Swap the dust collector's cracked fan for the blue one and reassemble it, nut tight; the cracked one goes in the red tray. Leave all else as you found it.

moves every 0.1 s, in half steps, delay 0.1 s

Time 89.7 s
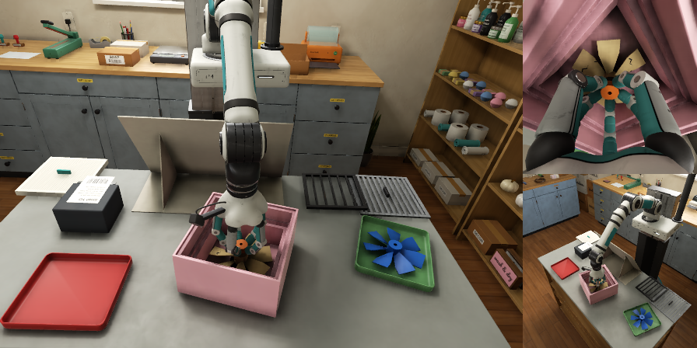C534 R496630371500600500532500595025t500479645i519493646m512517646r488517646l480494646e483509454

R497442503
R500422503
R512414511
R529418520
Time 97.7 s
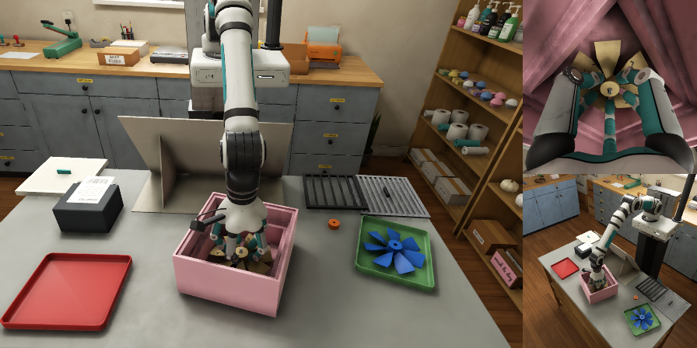C534 R496635371500600500532500595039t500473647i526492647m517523646r484522647l473491647e484512453

Rt500505500i494502499m494491500r504495499l510503500
Rt500500499i499500500m500499500r501499500l505502500
Rt500504497i495502497m498497497r504495497l504501497
Rt500508496i490503495m495493495r506491495l508503495
Ri489504495m493492495r507491495l509503495
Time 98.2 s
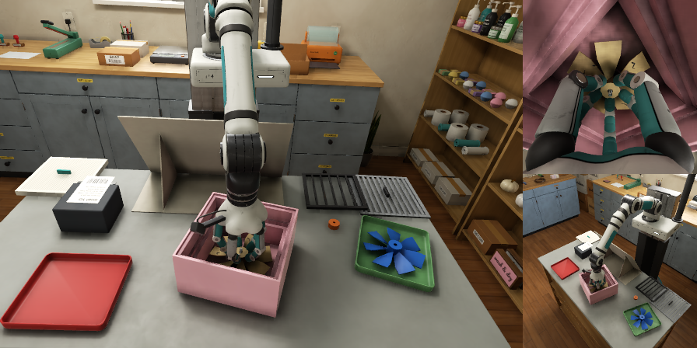C534 R496636371500600500532500595029t500478647i521493647m514519647r487518647l480493648e484513453

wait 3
Rr507491495
hold
hold
R497490503
R497478503
R499464501
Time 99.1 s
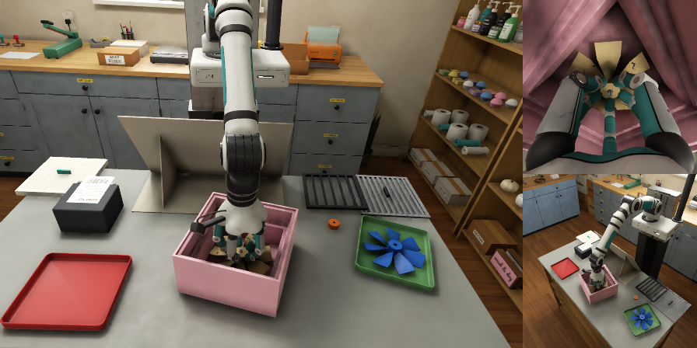C534 R496636371500600500532500595027t500479646i520494647m513518646r487517647l480493647e484513453

R500454503
R499448501
R499442501
R497426503
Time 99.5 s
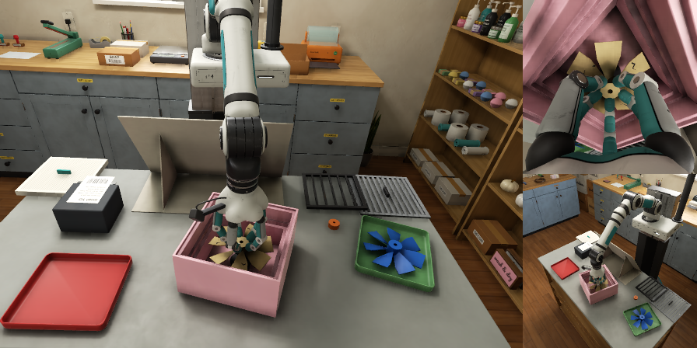C534 R496627371500600500532500595027t500479646i520494647m513518646r487517647l480494647e483507455

R496410501
R479406497500502500500
R458416492500506500500
R429444486500514500500
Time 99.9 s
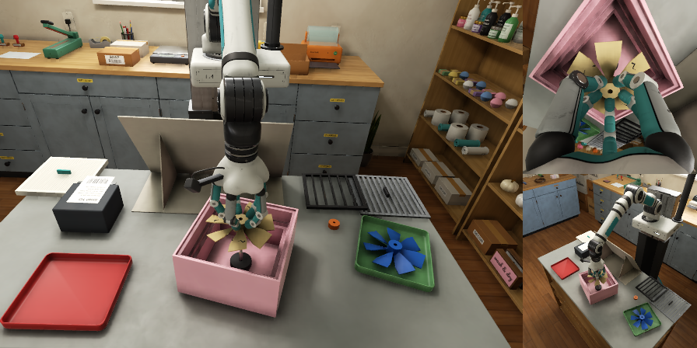C534 R494609371500600500532500595027t500479646i520494647m513518646r487517647l480494647e482498460

R406472481500522500500i490503495m495492496l510502495
R395490478497530500500
R395496478497538500500
R396498479497540500500
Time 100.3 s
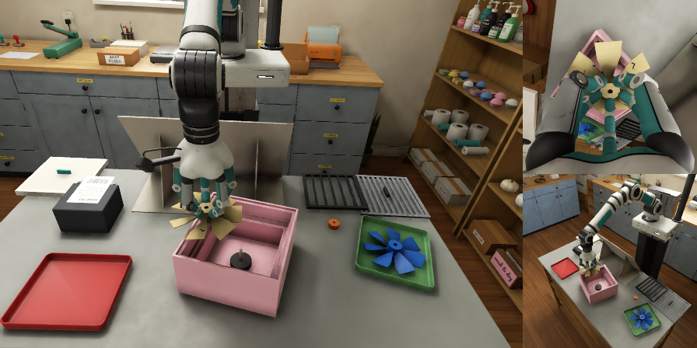C534 R476601366500600499547501588027t500479646i520494647m513518646r487517647l480493647e473496461

R398498478496540501500
R398498478496540501500
R396500479496540501500
R396502479496540501500
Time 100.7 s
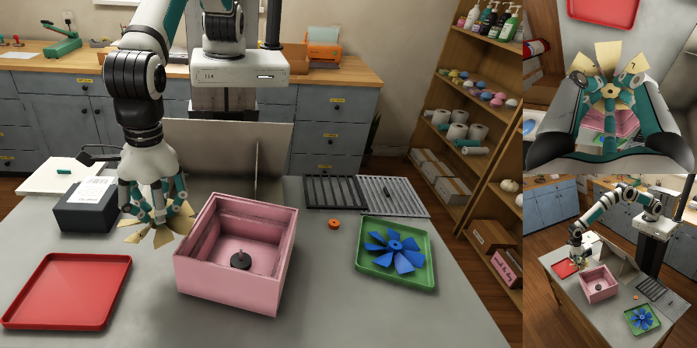C534 R453601361499600497572503570027t500479646i520493647m513518646r487517647l480493647e464501458

R398506478494540500500
R399516480496540498500
R403528481496540498500
R415546482494538500500
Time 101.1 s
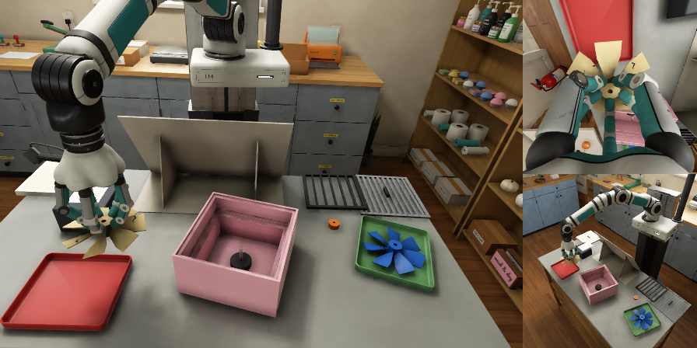C534 R433602357499600494588504548027t500479646i520493647m513518646r487517647l480493647e453510455

R427564484494534500500
R448578490497526500500m494493496
R470584497497518500500
R489572499497510500500
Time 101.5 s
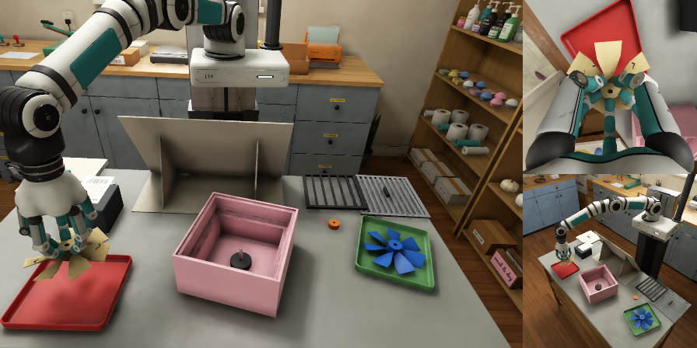C534 R414617352498600492598503520027t500479646i520493647m513518646r487517647l480493647e445528451

R499552501499504501500
R501530501
R503514503
hold
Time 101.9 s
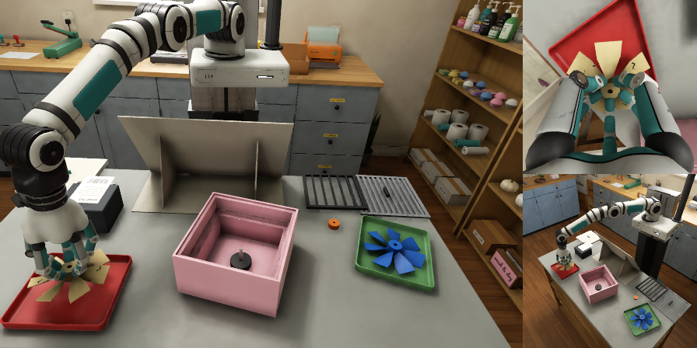C534 R413630352497600492599504515027t500479646i520493647m513518646r487517647l480493647e444537450

hold
hold
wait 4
R503496503
hold
